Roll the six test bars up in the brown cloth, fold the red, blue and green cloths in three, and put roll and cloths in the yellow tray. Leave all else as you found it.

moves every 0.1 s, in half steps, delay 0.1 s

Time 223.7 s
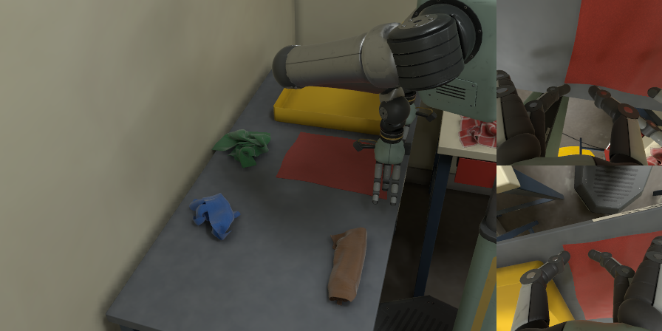C538 R597737572499600499453499412028t500476645i523603629m500522646r477601631e641632624 L579738528499600498525502597028t500524645i523399630m500478646r477398629e515636510

R498498498
hold
L500500498
R500506498 L500506498
R500514500 L501514496
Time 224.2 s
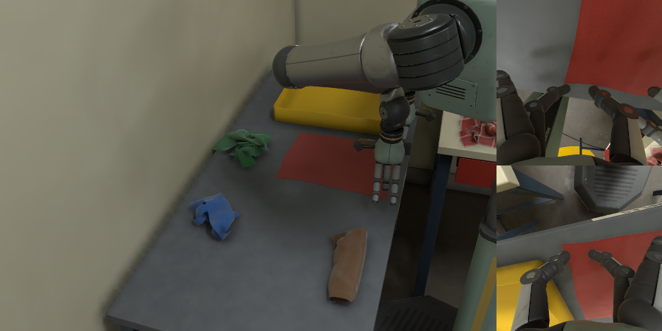C538 R597737572499600499453499412028t500476645i523603629m500522646r477601631e641633624 L579739528499600498525502597028t500524645i523399630m500478646r477398629e515637510

R500522502 L501520496
R498528502 L500524498
R500526502500498498500 L498522498
R500518500 L500516498
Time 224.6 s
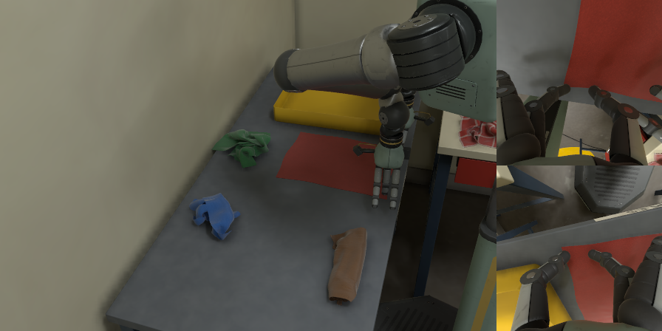C538 R597743573500600499453499412028t500476645i523603629m500522646r477601631e641635623 L579744528499600498525502597028t500524645i523399630m500478646r477398629e516639509

R500508498500500500500 L500508498
hold
L499504496
Rt500499500
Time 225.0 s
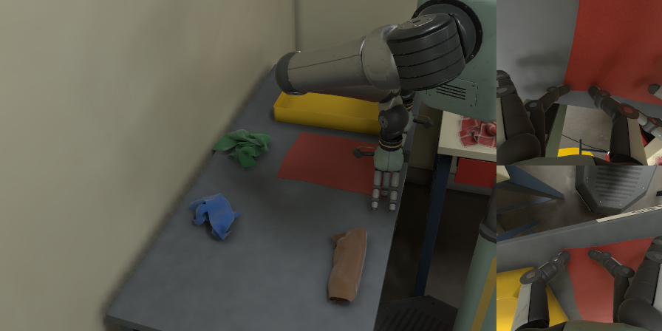C538 R597744573500600499453499412027t500477645i523603629m500522646r477601631e640635623 L579745528499600499525501597027t500523645i523399630m500478646r477398629e516640509

Rt500502500m500499500r500502498 Lt500499500i500499499m500501500
Rt500505500m500495500 L500504498t500496500m500505500
R499502494 L502504500
R497502491t500505500 L502504500
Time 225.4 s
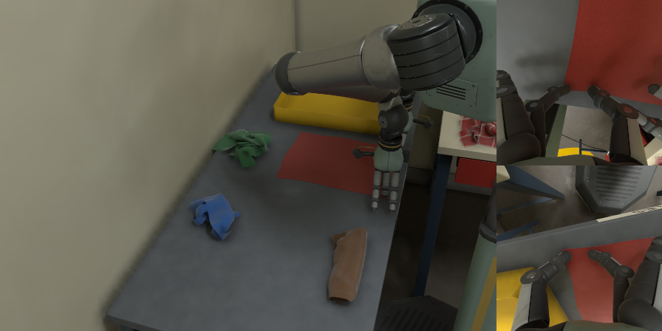C538 R596744573500600499453499412020t500480645i523603629m500519646r477600631e640636623 L579745528499600499525502597021t500520644i523399631m500482646r477398629e516640509

Rt500504500m500495500 L502504500t500496500m500504500
R499502494t500504500m500495500 L500504500t500497501m500504501
R499502492t500504500 L500502500t500497501
R499502492t500504500m500495500 L502502500t500497501m500504501
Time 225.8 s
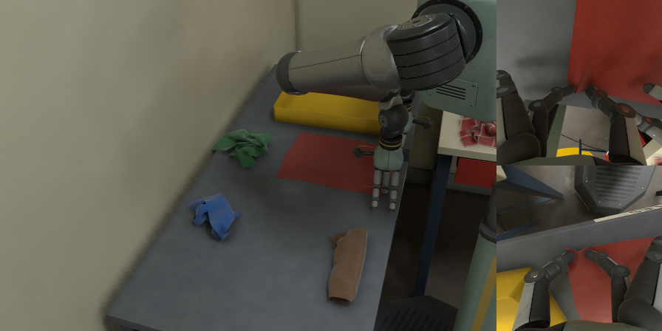C538 R596744572500600499453499412013t500484644i523603629m500515646r477600631e639636623 L579745529499600498525502597014t500518645i523399631m500486646r477398629e517640510

R499502494t500504501m500495500 L502504502t500496500m500505500
R499502494m500495500 Lt500495500m500505500
R499502494t500503501m500495500 L502504500t500496500m500505500
R499502494t500504500m500495500 L502504500t500496500m500504500
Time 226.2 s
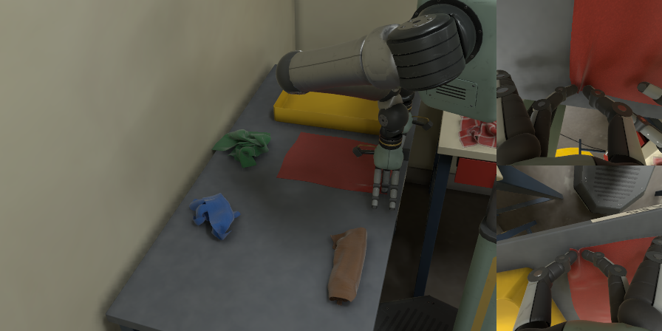C538 R596744571500600499453499412004t500488645i523603629m500510647r477600631e638636623 L579745530499600498525502597004t500513645i523399631m500492646r477398629e517640510

R499502494t500504500m500495500 L502504500t500496500m500504500
R499502494t500504500m500495500 L502504500t500496500m500504500
Rt500504500m500494500 L502504500t500496500
Rt500500499m500494500 Lt500496500m500499500
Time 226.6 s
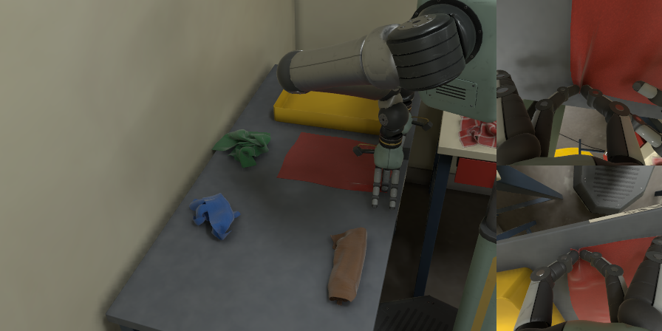C538 R595744570500600499453499411000t500490646i523603629m500507648r477600631e638637623 L579745531499600498525502597000t500511645i523399631m500493647r477398629e518640511

R501504496t500508496i500499501m500487494r500501499 Lt500493497i500499499m500511495r500502502
Rt500517492i500496504m500476486r500498501 Lt500486493i500502502m500523488r500504504
Rt500524488i500492506m500468479r500495504 L500504498t500480489i500505504m500532481r500506505
Ri500493506r500494505 Li500507506r500506505
Ri500494505r500495504 Li500507506r500506505
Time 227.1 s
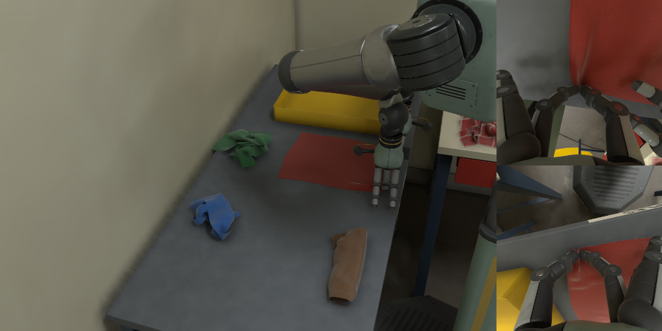C538 R595744570500600499453499412000t500490645i523596634m500507647r477594637e638637622 L579745531499600498525502597000t500509644i523404635m500493646r477403634e518640511

R500502498i500493505r500496502 Li500507505r500506505
R498494500r500497502 L496494497r500507505
R494484501498500498500r500498501 L492484499498502498500
R485470504499498496500i500495503r500495503 L485470504499502496500
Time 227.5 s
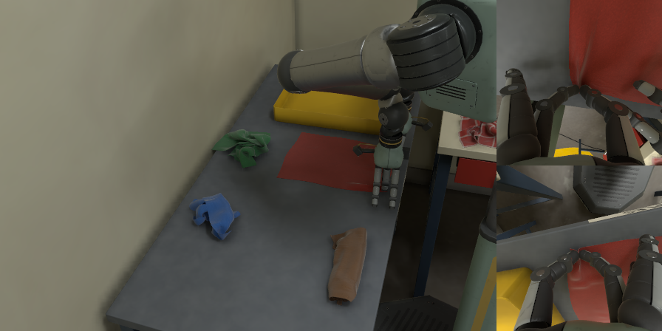C538 R595743571500600499453499412000t500491645i523590639m500507647r477590639e637636623 L579744531499600498525502597000t500509645i523413641m500493646r477409639e517639510

R477460506499498494500i500494503 L479460507499502494500r500504502
R472458507497498493500i500494503r500495503 L472458507497502493500r500505503
R470460509497498493500i500495503r500496502 L472460507497502493500r500505503
R470462511497498491500i500495502e459476503 L470462511497504491500r500505502
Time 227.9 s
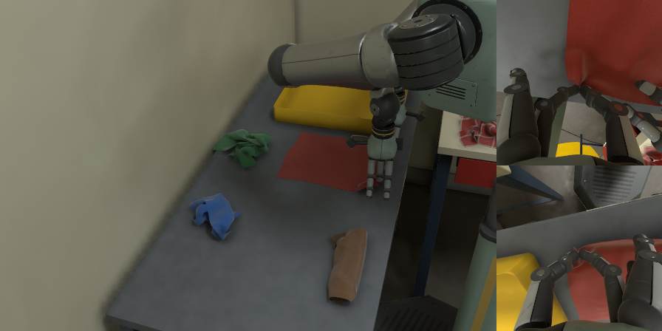C538 R590735572504600497455499411000t500491645i523584642m500507647r477585642e632632624 L574736533504600496526503596000t500509645i523414642m500493646r477414642e510632508

R466466510498498489500e453476502 L465466514498504489500r500503501
R463470512496496489500i500497501r500498501e451472502 L463470512498504489500i500497498r500502501
R461472514496496489500i500498501r500498501e447464501 L461472512496504489500r500504502
R459476515496496489500e441460498 L459476513496504489500
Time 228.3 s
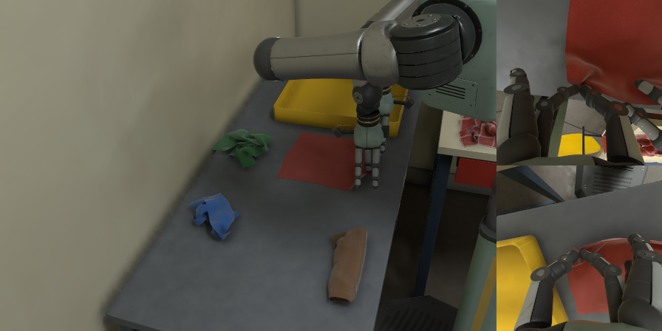C538 R581728576512599494457500410000t500491645i523579644m500507647r477582644e621626625 L566728537512599493530503595000t500509645i523414642m500493646r477419644e503626503

R457480515496496489500r500498501e438460494 L457480517496504487500r500503501
R455488517496496487500e439466490 L455488517496506487500r500502500
R452494518496496487500e434470483 L455492517498506488500r500501500
R455500517496498487500e441482480 L455500517498504488500
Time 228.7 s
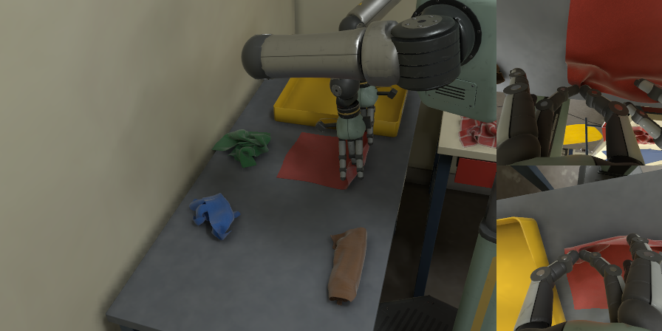C538 R573725580521597491459500409000t500491645i523578645m500507647r477580645e608618622 L557725540520598490533503594000t500509645i523414642m500493646r477423645e498622498

R455504517494496489500e439488476 L455506517496504487500
R457512515494496489500e438488471 L457514515496504487500
R459520517496496489500e437500465 L459520515498504488500
R460526518496496489500e438514459 L459524515498504488500
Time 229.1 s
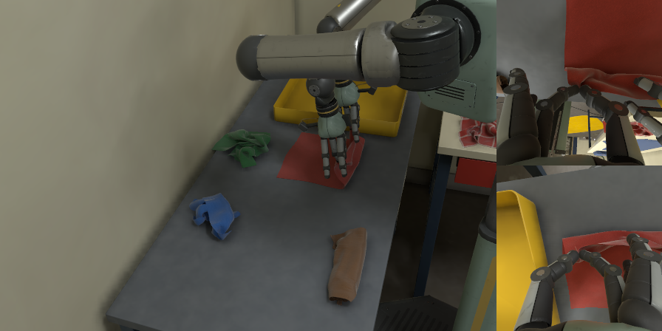C538 R562728584530594487462500408000t500491645i523578645m500507647r477580645e595616617 L547728545530595487537501593000t500509645i523414642m500493646r477423645e497623496

R463528514496498489500 L461526514498504488500
R465530514496498489500 L465532512498504488500
R467532513496496489500 L467534513498504489500
R467534513497496491500 L467534513498502489500
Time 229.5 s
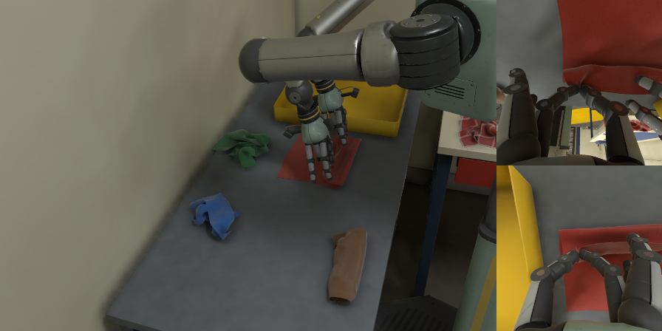C538 R556734587538591484463499407000t500491645i523578645m500507647r477580645e583622606 L539734547537591484539500592000t500509645i523414642m500493646r477423645e500626499

R469534513497498491500 L468534511497502491500
R476526510497498493500 L476528508499502494500
R483518505 L483520505501502496500
R491510503 L492510501
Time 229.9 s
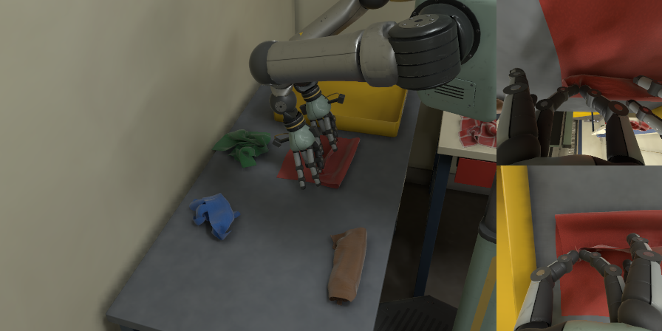C538 R549740589544588482465499406000t500491645i523578645m500507647r477580645e574629594 L533741550543589482541499591000t500509645i523413642m500493646r477423645e505630503

hold
L502498498
hold
hold
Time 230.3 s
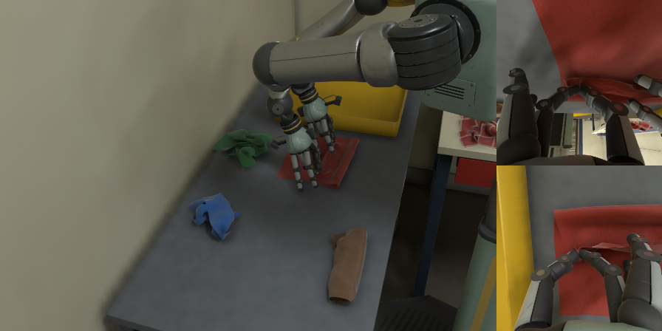C538 R548741590544588483465499406000t500491645i523578645m500507647r477580645e574629593 L532742550543589482541498591000t500509645i523413642m500493646r477423645e505630504

hold
hold
R507496497
hold
R504498499
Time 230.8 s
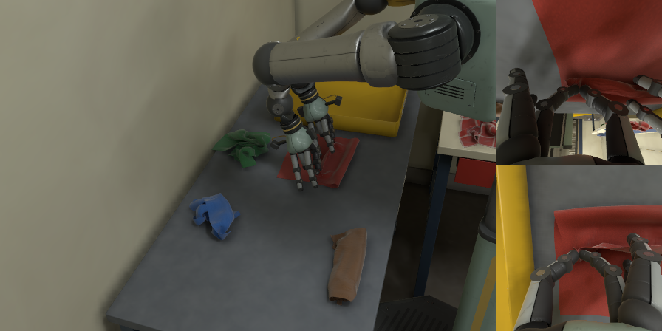C538 R549741590544588483465499406000t500491645i523578645m500507647r477580645e574629594 L532742550543589482541498591000t500509645i523413642m500493646r477423645e505630504

hold
hold
hold
R509490495 L507492495
R515482492500500502500 L515484492
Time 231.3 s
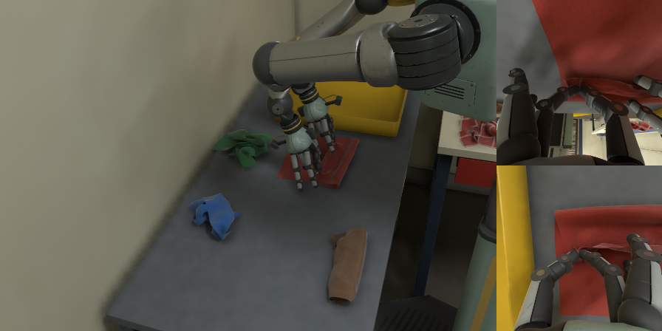C538 R549741589544588483465499406000t500491645i523578645m500507647r477580645e574629594 L533741550543589482541498591000t500509645i523413642m500493646r477423645e505630503

R522474492501500504500 L522474490501500504500
R529468487 L529470487
R533466485501500504500 L533468485501500504500
R533472483501500504500 L533472483
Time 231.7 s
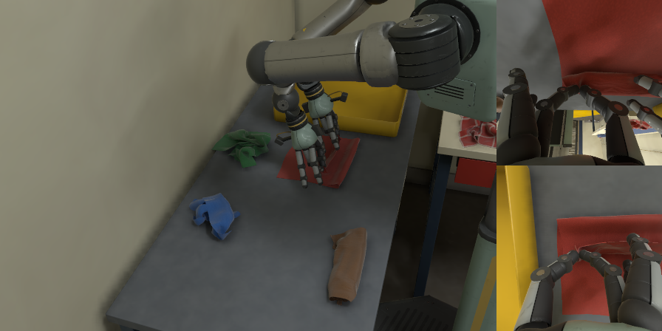C538 R553736588541590484465499406000t500491645i523578645m500507647r477580645e582623605 L537737548541590483541499591000t500509645i523413641m500493646r477423645e500627499

R535474484501500504500 L535474484501500504500
R536478482 L537480484
R538488482500500502500 L539484484502502502500
R533498485 L533492483
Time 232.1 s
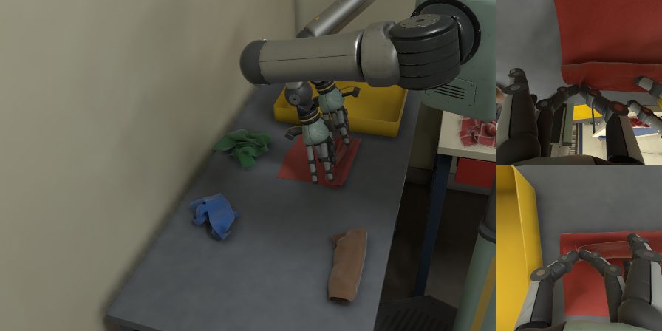C538 R561731585539591484465499406000t500491645i523578645m500507647r477580645e590620612 L545732545538591484541499591000t500509645i523413641m500493646r477423645e498625497

R513510494498502498500 L514510492500500498500
R491524503499500494500 L494524501497498495500
R474530510497500491500 L477530506497500491500
R467528513497500491500 L468528511497500491500
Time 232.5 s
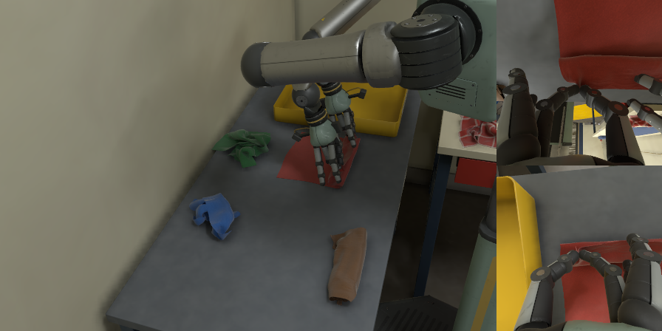C538 R561735585542589483465499406000t500491645i523578645m500507647r477580645e586624608 L546735545541590483541499591000t500509645i523413641m500493646r477423645e500628498

R467524513497500491500 L467526513497500491500
R470522511 L472524511497500493500
R476518508501498496500 L476518508499500496500
R485512506500498498500 L483512505
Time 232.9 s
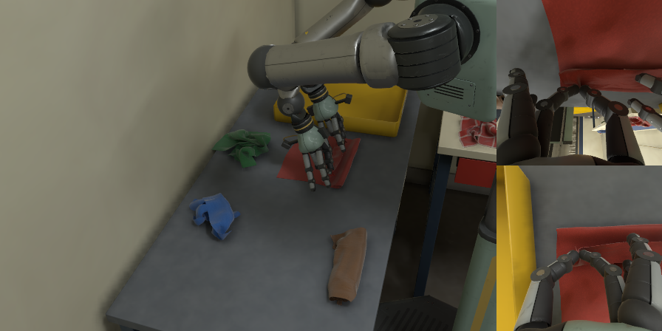C538 R554741587546587482465499406000t500491645i523578645m500507647r477580645e577629597 L539741548546587481541499591000t500509645i523413641m500493646r477423645e504631502

R492504501500500500500 L492506501
R500500500
L502500498
hold
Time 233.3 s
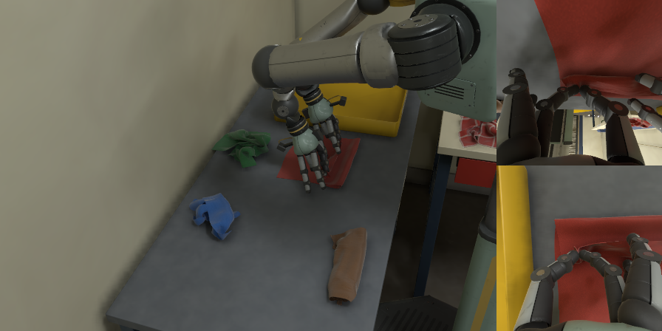C538 R553741588546587481465499406000t500491645i523578645m500507647r477580645e576630595 L538742548546587481541498591000t500509645i523413641m500493646r477423645e505631502

hold
R500496500 L498496498500500498500
R498494500 L496494499498500498500
R496490499 L494490501499500496500
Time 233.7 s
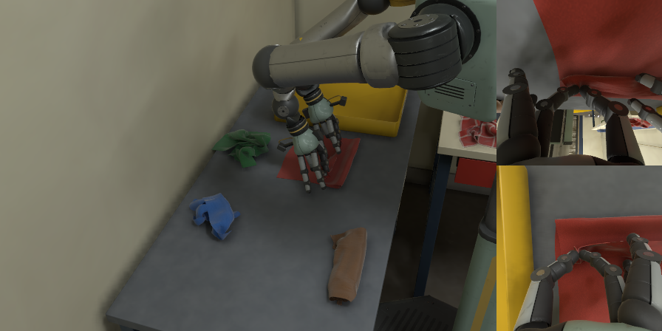C538 R553741588546587481465499406000t500491645i523578645m500507647r477580645e575630595 L538742548547586481541498591000t500509645i523413641m500493646r477423645e505631503

R496488501 L495488503499500494500
R494488501 L491490503497500493500
R492490501 L489492502497500495500
R491496503500500498500 L489496502499500496500
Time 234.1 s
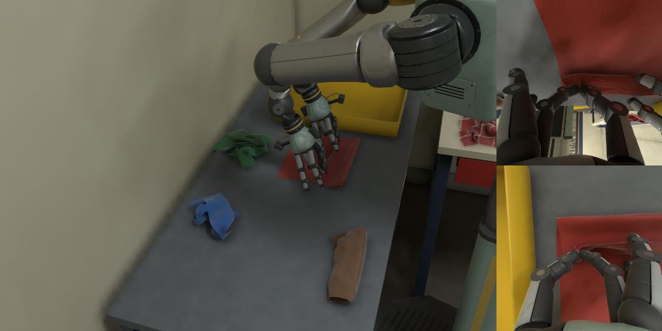C538 R551739589546587481465499406000t500491645i523578645m500507647r477580645e574629594 L535740549550584479541498591000t500509645i523413641m500493646r477423645e507631505

R491498505498500498500 L489500502499500496500
R494500501e477512466 L492502501499500496500
R496500499500500498500e483504471 L496500501
Re487504480
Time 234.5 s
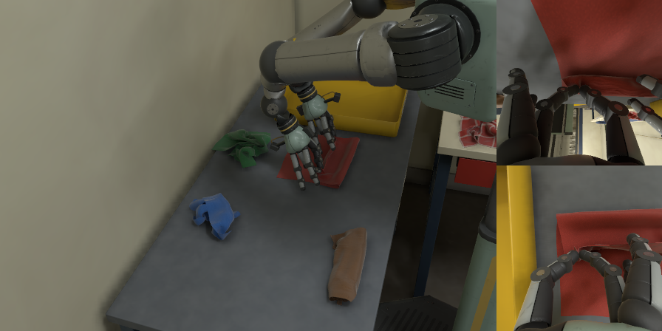C538 R549740590548586481465499407000t500491645i523578645m500507647r477580645e571630588 L533740550553582478541498591000t500509645i523413641m500493646r477423645e510632508

R502496498 L500498498500500500500
R504496499
hold
L503498496
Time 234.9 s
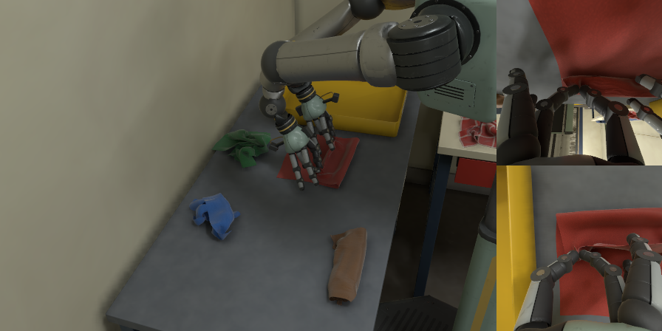C538 R549740590548586481464499407000t500491645i523578645m500507647r477580645e570630588 L533740550553582478541498591000t500509645i523413641m500493646r477423645e510632508

hold
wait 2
R507498497
hold
R505496497
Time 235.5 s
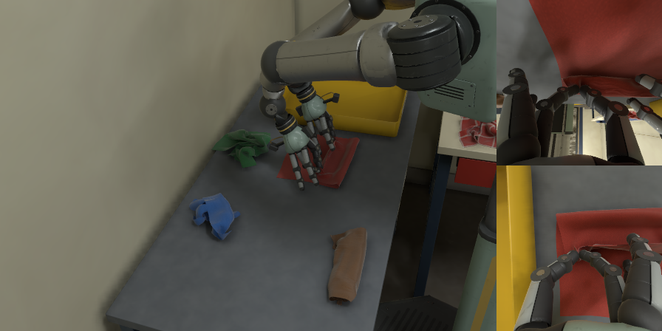C538 R549740590548586481465499407000t500491645i523578645m500507647r477580645e570630588 L533740550553582478541498591000t500509645i523413641m500493646r477423645e510632508

hold
Rt500519490i500502499m500472482r500502499 Lt500484491i500496497m500527484r500497499
R504496501t500506496i500512494m500488492r500511494 L501498494t500496496m500511493r500489494
Rt500490499i500514492m500509498r500514492 L499496492t500510499i500489492m500491499r500480488
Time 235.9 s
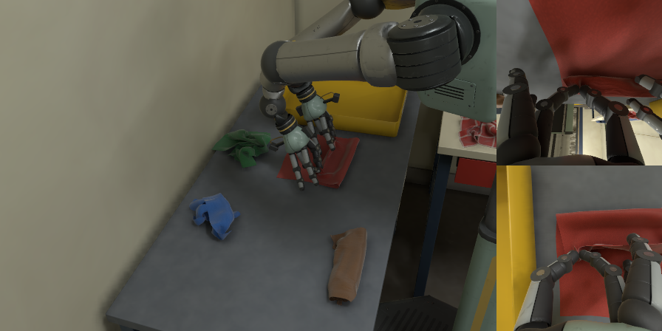C538 R549739590548586481465499407000t500491645i523581644m500507647r477583643e570630588 L533740550553582478541498591000t500510644i523413641m500494646r477419644e509632508

R504496501t500485500i500517489m500516500r500518487 L499496492t500515501m500483501
R506496501t500483501i500513491m500518501r500513490 L499496494t500516501m500481501r500488491
R506496503t500489501i500511492m500512501 L499496494t500510501i500496497m500488501r500492493
R504496503t500495500i500507494m500504500r500507494 L499496494t500504500i500496496m500496500r500494495
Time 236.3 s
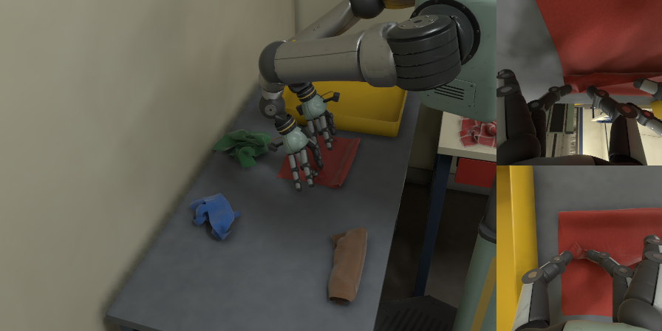C538 R549739591548586481464499407030t500476645i523600631m500523647r477599633e571630589 L532740549553582478541498591030t500525645i523403634m500477646r477401631e508631507

R504496501r500504496 L501496492t500501500i500496496
R504496501r500503497 L501496492r500499500
R506494501r500502498 L499498494r500499500
R506494501i500502498r500504496 L499498494
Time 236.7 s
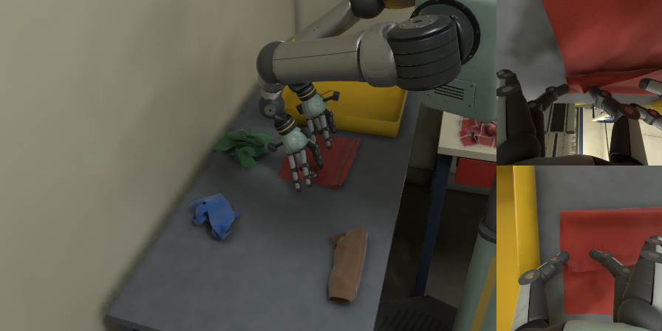C538 R549739592548586481465499407030t500475645i523599633m500523646r477599632e571630589 L532739548553582478541498591030t500525645i523403634m500477646r477397629e507631506

R506496503r500504496 L501496494
Rr500503497 L501496494
Ri500502498
Rr500502498
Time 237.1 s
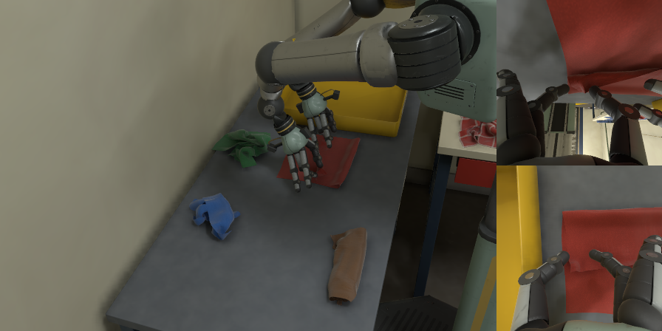C538 R549739592548586481464499407030t500475645i523597634m500523646r477599632e571630589 L532739548553582478541498591030t500525645i523403634m500477646r477398630e506631505

hold
Ri500503498
R502494498502500502500t500501500i500506495m500498500r500504496 L498494498501500504500t500499500i500494495
R498488502505500509500t500504499i500505496m500493498r500503497 L492488501502498511500t500496499i500495496m500506499r500501500
R490478509507502517500t500501500i500504496m500499500r500504496 L483478507505498517500t500499500i500495495m500500501r500499499
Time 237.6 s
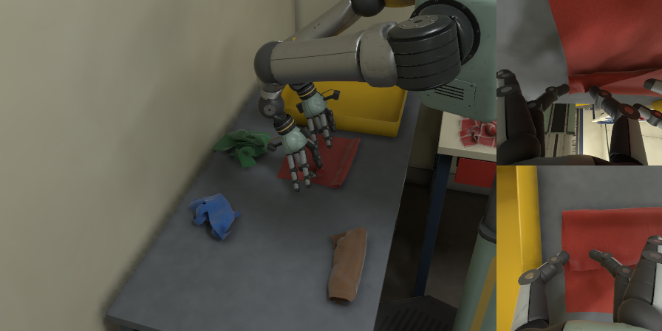C538 R548737593544588483465500406025t500477644i523601631m500520646r477598633e572627593 L530738548549585480540499591027t500523644i523400631m500479646r477400631e505629504

R484470513510504524500i500502498r500502498 L474470510508496526500t500497499m500504499r500499499
R473470516511506528500 L467470515509496530500t500501501i500498498m500498501
R463478516511506528500 L461480516509496530500i500496496r500497497
R457488517510504526500r500502498 L457490517509494530500i500496496
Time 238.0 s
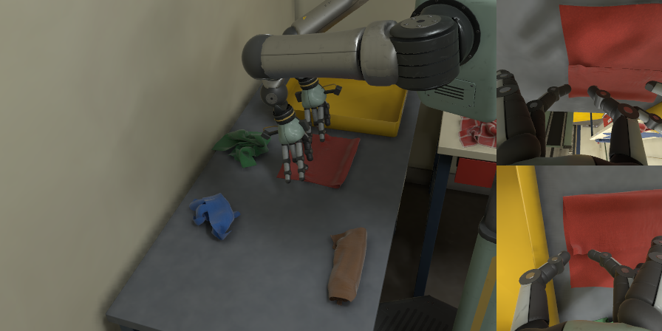C538 R542733596528595489462500408027t500477645i523602629m500521646r477597634e582619606 L523733551532594486538501592027t500523645i523401632m500479647r477400631e499622500

R450496518510502526500 L450498518511494532500r500497497
R448502520510502526500r500503497 L448504518511494532500
R448504520510504526500 L448504518511494532500
R456504519508504524500r500505496 L455504517509494528500
